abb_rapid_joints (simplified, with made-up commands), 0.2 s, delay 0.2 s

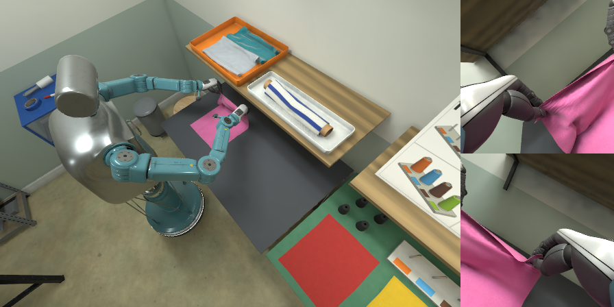R joints 68 35 -79 81 12 -32 81, 675 -133 118, 39 30 -87, 91 4 42, 0, tips 14 51 120, 22 53 124, 4 58 126. L joints 64 25 -70 83 7 -51 70, 673 94 128, 41 -12 -90, -91 6 -42, 0, tips 14 -42 125, 22 -50 126, 4 -46 123. Torso joints 303. Base. Camera 230 -808 1073, 21 47 -86, 79 -60 -13
T_ROB_R: MoveAbsJ [68.2,34.6,-79.1,81.4,11.8,-32.5,81.2], v10, fine, tool0;
T_ROB_R: g_MoveTo 0.0;
T_ROB_R: Set_thumb [13.5,51.0,119.7];
T_ROB_R: Set_index [22.4,53.3,124.5];
T_ROB_R: Set_middle [4.0,57.9,125.9];
T_ROB_L: MoveAbsJ [64.2,24.9,-70.3,82.5,7.2,-50.6,69.5], v10, fine, tool0;
T_ROB_L: g_MoveTo 0.0;
T_ROB_L: Set_thumb [14.3,-41.5,125.0];
T_ROB_L: Set_index [21.7,-50.0,125.6];
T_ROB_L: Set_middle [4.3,-46.2,123.5];
Set_torso [302.8];
Set_base [0.0,0.0,0.0];

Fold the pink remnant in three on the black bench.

T_ROB_R: MoveAbsJ [70.9,29.9,-80.6,70.3,16.1,-26.8,77.8], v300, fine, tool0;
T_ROB_R: Set_thumb [18.8,70.4,108.9];
T_ROB_R: Set_index [19.4,35.4,115.5];
T_ROB_R: Set_middle [4.8,45.9,119.6];
T_ROB_L: MoveAbsJ [67.1,19.7,-70.0,69.4,9.9,-43.5,66.0], v300, fine, tool0;
T_ROB_L: Set_thumb [19.2,-77.4,105.9];
T_ROB_L: Set_index [18.1,-26.2,113.3];
T_ROB_L: Set_middle [4.8,-38.6,119.0];
